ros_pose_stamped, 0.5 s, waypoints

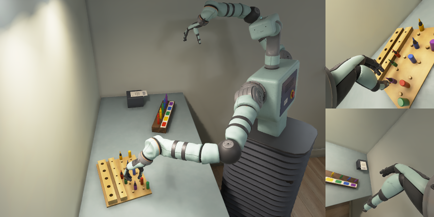R 490 21 496, 0 0 -100, 100 0 0, 81, tips 13 -10 103, 18 89 104, 3 90 105. L 327 694 79, 0 0 -100, -72 -70 0, 24, tips 13 -21 104, 20 -58 105, 5 -58 105. Base. Camera -313 1270 934, 55 -66 -51, -78 -63 -2
right_pose: {position: {x: 0.4897, y: 0.0213, z: 0.4958}, orientation: {x: 0.707, y: 0.707, z: 0.001, w: 0.001}}
right_gripper: {position: 0.0806}
right_thumb: {thumb_x: 0.0126, thumb_y: -0.0103, thumb_z: 0.1033}
right_index: {index_x: 0.0178, index_y: 0.0890, index_z: 0.1043}
right_middle: {middle_x: 0.0034, middle_y: 0.0896, middle_z: 0.1053}
left_pose: {position: {x: 0.3268, y: 0.6936, z: 0.0792}, orientation: {x: 0.922, y: -0.388, z: 0.001, w: 0.001}}
left_gripper: {position: 0.0244}
left_thumb: {thumb_x: 0.0128, thumb_y: -0.0210, thumb_z: 0.1041}
left_index: {index_x: 0.0201, index_y: -0.0581, index_z: 0.1051}
left_middle: {middle_x: 0.0051, middle_y: -0.0579, middle_z: 0.1051}
base: {forward: 0.0000, left: 0.0000, turn_left: 0.000}

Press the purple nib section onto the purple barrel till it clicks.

right_pose: {position: {x: 0.4900, y: 0.0210, z: 0.4957}, orientation: {x: 0.707, y: 0.707, z: 0.001, w: 0.001}}
left_pose: {position: {x: 0.3266, y: 0.6942, z: 0.0674}, orientation: {x: 0.922, y: -0.388, z: 0.000, w: -0.001}}
left_gripper: {position: 0.0245}
left_thumb: {thumb_x: 0.0128, thumb_y: -0.0209, thumb_z: 0.1041}
left_index: {index_x: 0.0200, index_y: -0.0585, index_z: 0.1051}
left_middle: {middle_x: 0.0051, middle_y: -0.0576, middle_z: 0.1052}
